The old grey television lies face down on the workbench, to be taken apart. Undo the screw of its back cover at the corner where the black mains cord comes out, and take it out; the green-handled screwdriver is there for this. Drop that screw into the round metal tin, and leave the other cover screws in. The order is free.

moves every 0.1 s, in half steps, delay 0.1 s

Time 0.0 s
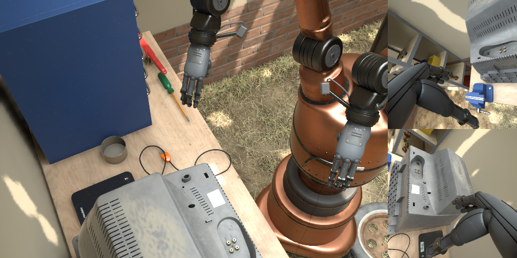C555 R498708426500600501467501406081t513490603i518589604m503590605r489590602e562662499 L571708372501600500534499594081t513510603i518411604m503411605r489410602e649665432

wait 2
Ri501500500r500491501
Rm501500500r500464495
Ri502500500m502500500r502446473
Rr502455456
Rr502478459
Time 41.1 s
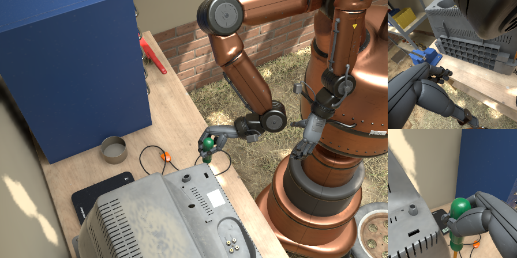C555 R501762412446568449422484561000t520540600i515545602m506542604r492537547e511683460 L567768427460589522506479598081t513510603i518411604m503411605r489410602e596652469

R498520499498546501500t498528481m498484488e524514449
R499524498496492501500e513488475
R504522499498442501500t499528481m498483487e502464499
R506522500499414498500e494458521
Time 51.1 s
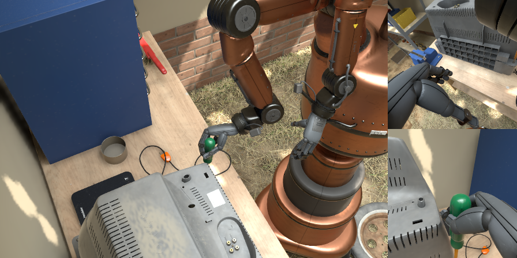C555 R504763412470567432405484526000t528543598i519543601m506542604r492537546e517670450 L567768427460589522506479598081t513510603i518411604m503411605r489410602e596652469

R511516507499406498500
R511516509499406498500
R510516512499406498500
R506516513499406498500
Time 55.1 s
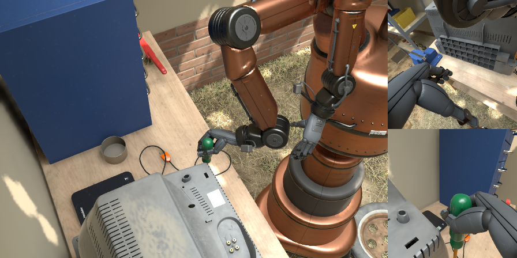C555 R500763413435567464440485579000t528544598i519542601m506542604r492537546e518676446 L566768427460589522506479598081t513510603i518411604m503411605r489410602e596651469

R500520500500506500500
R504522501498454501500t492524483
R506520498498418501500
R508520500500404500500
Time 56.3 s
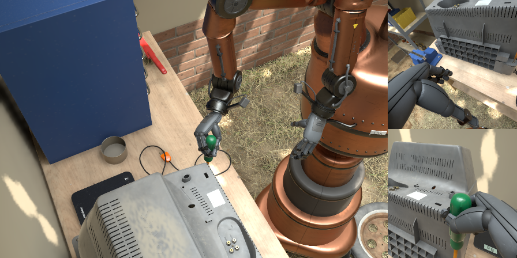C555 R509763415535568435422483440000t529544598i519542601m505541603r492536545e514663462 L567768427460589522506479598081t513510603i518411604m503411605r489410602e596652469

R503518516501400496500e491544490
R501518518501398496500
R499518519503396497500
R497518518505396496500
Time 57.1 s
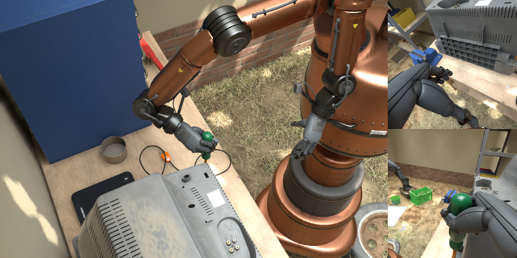C555 R507763423569568524547483413000t529545597i519542601m505541603r492536544e515690450 L567768427460589522506479598081t513510603i518411604m503411605r489410602e596652469

R498518509506448498500
R502518508504476499500
hold
hold
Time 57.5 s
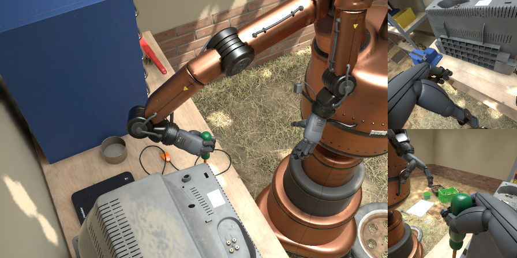C555 R506763424562568538565483426000t529545597i519542601m505541603r492536544e517700449 L567768427460589522506479598081t513510603i518411604m503411605r489410602e596652469

R504508505
R503500503504500499500
R506500500504528499500
R510500499504558499500
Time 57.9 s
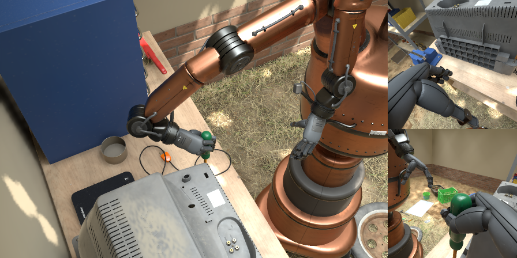C555 R507763424564568536561483423000t529544597i519542601m505541603r492536545e517698449 L566768427460589522506479598081t513510603i518411604m503411605r489410602e596652469

R512500498502574499500
R511502497500588500500
R510502491499600498500
R509502487499608498500
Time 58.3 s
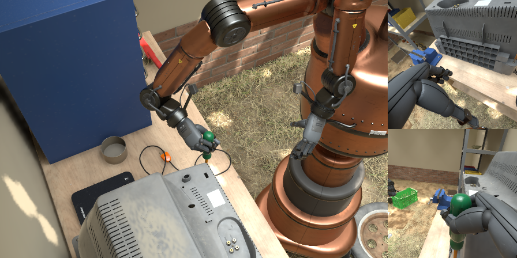C555 R509763420572568486496484401000t528544598i519542600m505541603r492536545e514674456 L567768427460589522506479598081t513510603i518411604m503411605r489410602e596651469

R508500485499610498500
R505500488499602498500
R502500487499594496500
R500500485499590496500
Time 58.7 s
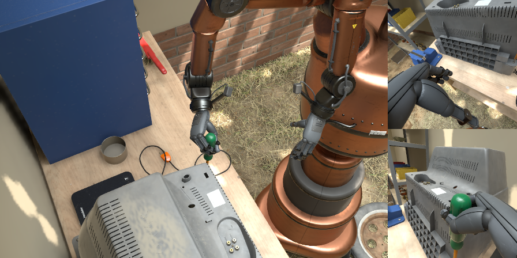C555 R509763415542567439428484432000t528543598i519542600m505541603r492536545e513663464 L566768427461589522506479598081t513510603i518411604m503411605r489410602e596651469

R496502487499590498500
R496502487498590499500t493525483i498493497m498485489
R495502489498590499500
R490502488498590499500
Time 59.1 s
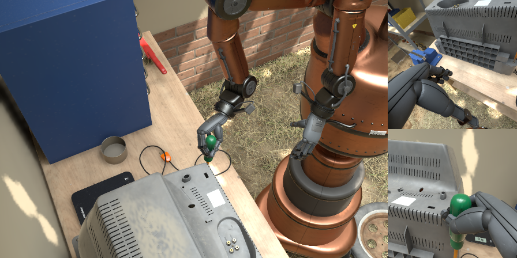C555 R506763413495568426402484492000t528543598i519542600m506542603r492537546e515666458 L566768427461589522506479598081t513510603i518411604m503411605r489410602e596651469

R489502491498592499500
R488502493498596499500
R484502494496600499500
R485502498496608501500
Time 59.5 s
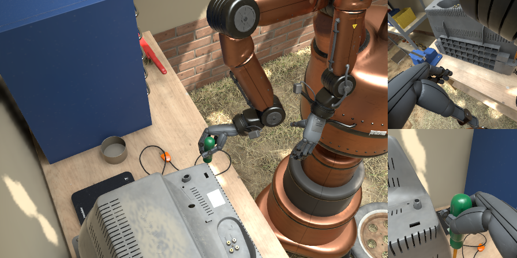C555 R502763412454568442414484549000t528544598i519542600m506542604r492537546e517671450 L567768427460589522506479598081t513510603i518411604m503411605r489410602e596651469

R488504502498600501500
R494514500498558499500
R498520499498508501500
R504520499498454501500
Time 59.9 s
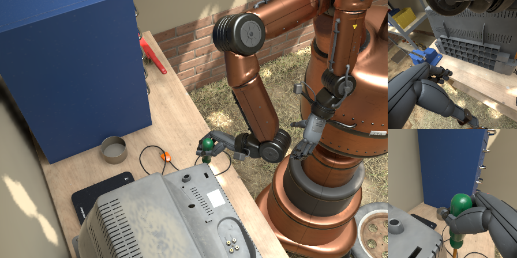C555 R500763413431568474452484586000t528544598i519542600m506542604r492537546e521678442 L567768427460589522506479598081t513510603i518411604m503411605r489410602e596651469

R506520498498418501500t492524484i498492497e479486536
R508520498498404501500e476486545
R508520498496400499500e480480544
R510520499496400499500e480480546
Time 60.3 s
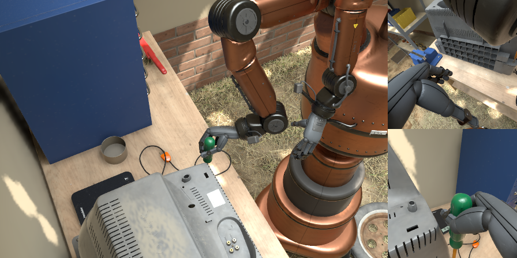C555 R503763413463568437408483536000t528544597i517542601m506542603r492536545e517670451 L567768427460589522506479598081t513510603i518411604m503411605r489410602e596652469

R515518500496402499500e480486550
R514518504497402497500
R512518507496404495500
R509518510496404495500
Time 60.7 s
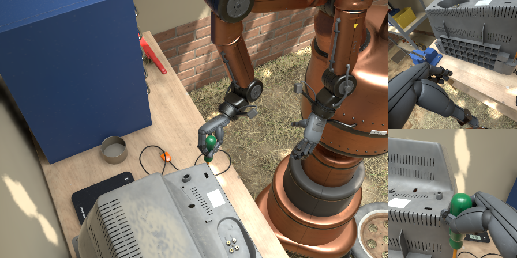C555 R507763413505569428404483477000t528544597i517542601m506542603r492536545e515665459 L567768427460589522506479598081t513510603i518411604m503411605r489410602e596652469

R508518512496404495500e486514529
R507518515498402494500e490526507
R507518515501400496500e492542488
R505518515501398496500e494558473
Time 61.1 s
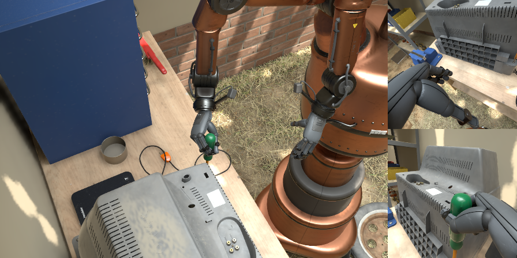C555 R509763416550568447441483421000t528544597i517542601m505541603r492536544e513664465 L567768427460589522506479598081t513510603i518411604m503411605r489410602e596651469

R501518516503396495500
R497518518505394494500
R496518516505394494500
R496518514507402496500
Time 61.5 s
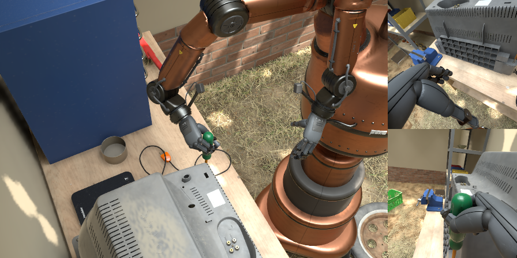C555 R508763421573569501518483403000t529545597i517542601m505541603r492536544e513680455 L567768427460589522506479598081t513510603i518411604m503411605r489410602e596652469

R495518512508412498500
R497518511505422496500
R501518510505446496500
hold
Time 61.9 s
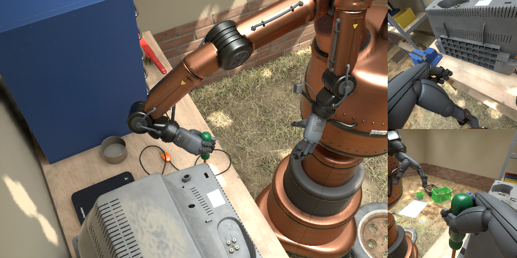C555 R506763423563569535561483423000t529545597i517542601m505541603r492536544e516695450 L567768427460589522506479598081t513510603i518411604m503411605r489410602e596651469

hold
hold
R504508507
R504500507506500498500
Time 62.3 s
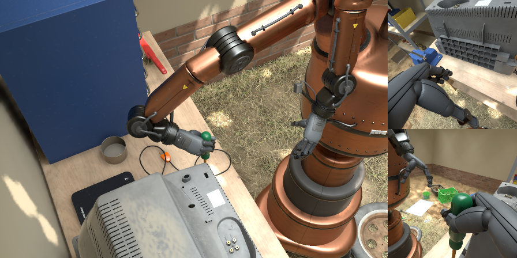C555 R506763424562569538564483425000t529545597i517542601m505541603r492536544e517699449 L567768427460589522506479598081t513510603i518411604m503411605r489410602e596651469

R507500502506526498500
R510500499503556497500
R513500500503574497500
R514500498501590498500
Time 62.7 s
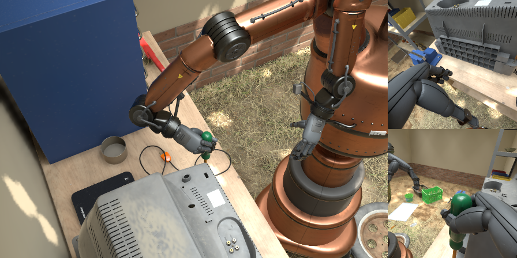C555 R508763422571568519540484410000t528544598i517543601m505541603r492536545e515688451 L566768427461589522506479598081t513510603i518411604m503411605r489410602e596651469

R512500492501602498500
R510500486501608496500
R508500485499608496500
R507500488499600496500e495460552
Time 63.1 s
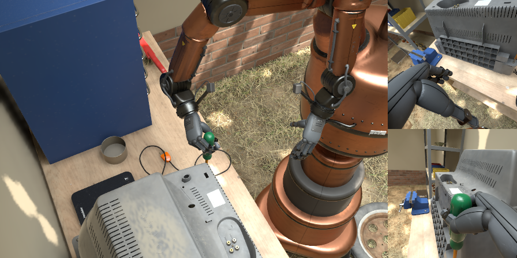C555 R509763418564568464466483407000t527544598i517543601m505541603r492536545e513669461 L566768427461589522506479598081t513510603i518411604m503411605r489410602e596651469

R505500488499592496500
R502500485499588496500t493524483i500491496m498485490
R499502484499588496500
R497502482497588497500
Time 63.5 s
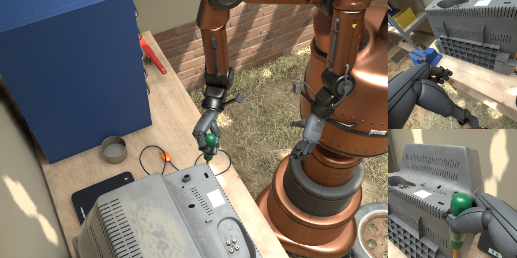C555 R508763415527568431414484451000t527544598i518542601m506542603r492536546e512663468 L566768427461589522506479598081t513510603i518411604m503411605r489410602e596651469

R493502485498592499500e510532445
R490502488498594499500e516538435
R489502491496596499500
R485502492496596499500
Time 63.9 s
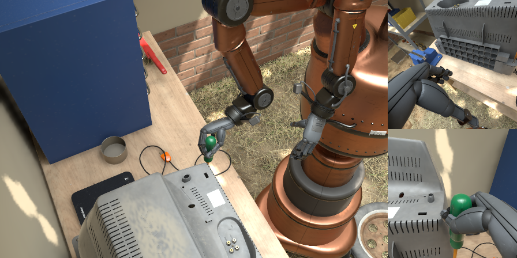C555 R504763412471568432404485525000t528543598i519542601m506542604r492537546e515669455 L567768427460589522506479598081t513510603i518411604m503411605r489410602e596651469

R484502494498600501500
R485502498498608501500t494525482
R487504500498600501500e514558462
R494514500498558501500
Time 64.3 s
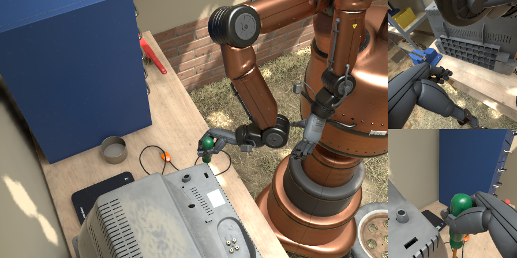C555 R500763413436568464440484578000t528543598i519542601m506542604r492537546e518676446 L567768427460589522506479598081t513510603i518411604m503411605r489410602e596651469

R498520501499508502500
R504520499499454502500t492524483m498484488
R506518498498418501500
R506518500498406501500e484474536
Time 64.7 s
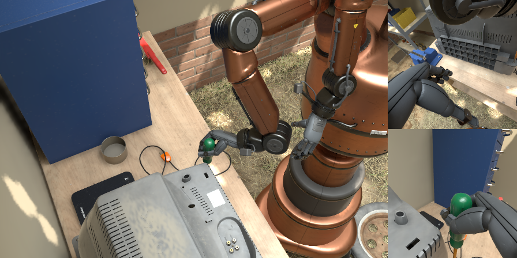C555 R502763412443568453426484566000t528544598i520541601m506542604r492537546e518676447 L567768427460589522506479598081t513510603i518411604m503411605r489410602e596652469

R509518502498404501500e478474546
R511518501499402498500
R511518503498404499500
R512516507498404499500e487486541
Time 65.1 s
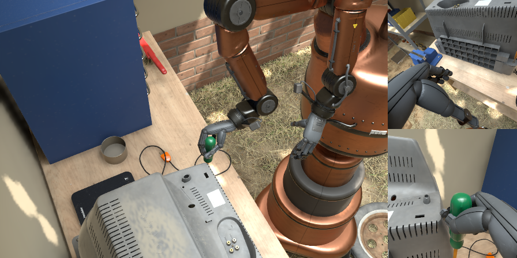C555 R505763412487568428401484502000t529544597i520541601m505541603r492536545e515667457 L567768427460589522506479598081t513510603i518411604m503411605r489410602e596652469

R512516507498404499500e490490535
R509516508498404499500e491500526
R508516512499404496500e491512517
R507516515501404496500e491524505
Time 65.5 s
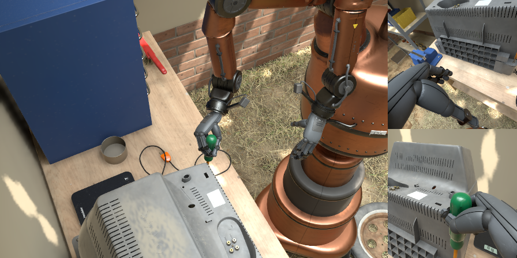C555 R509763415535568436422483439000t529544597i519541601m505541603r492536544e514663463 L567768427460589522506479598081t513510603i518411604m503411605r489410602e596652469

R503516516501402496500e493538490
R501516516501398496500e494558475
R499516517501394498500
R498516515503394497500
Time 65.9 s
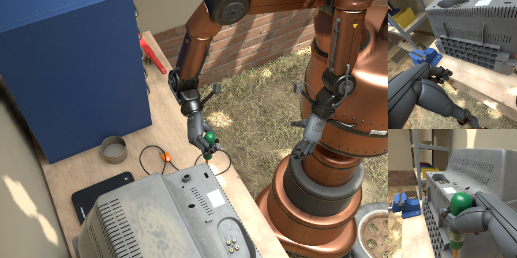C555 R509763419566568468472483406000t529544597i520541601m505541603r491536544e513668461 L567768427460589522506479598081t513510603i518411604m503411605r489410602e596652469

R496516514503394497500
R495516512503400497500
R495516510504412499500
R495516510504422499500
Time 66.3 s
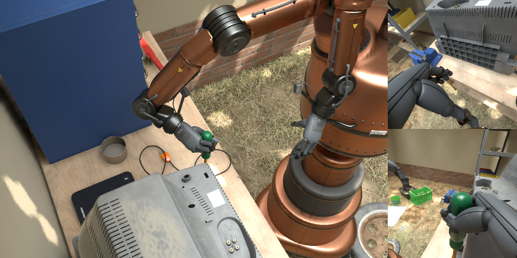C555 R508763423570568519541483410000t529544597i519541601m505541603r491536544e514685452 L567768427460589522506479598081t513510603i518411604m503411605r489410602e596652469

R498516509504446499500
hold
hold
R504506505
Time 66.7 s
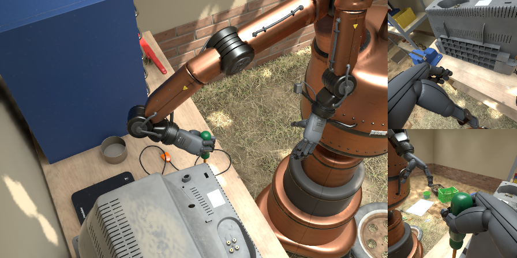C555 R506763424562569538564484425000t529544597i519541601m505541603r491536544e517699449 L567768427460589522506479598081t513510603i518411604m503411605r489410602e596652469

R505500503504500499500
R506500500503526497500
R510500497501556498500
R512500498502574499500
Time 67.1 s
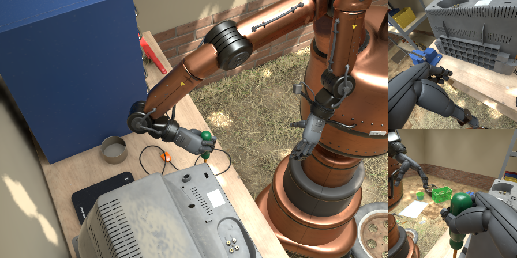C555 R507763423569568524546484413000t529544597i520541601m505541603r492536545e515689450 L566768427461589522506479598081t513510603i518411604m503411605r489410602e596651469

R513500496499588498500
R512500490499602498500
R509500487499608498500
R508500485499608498500
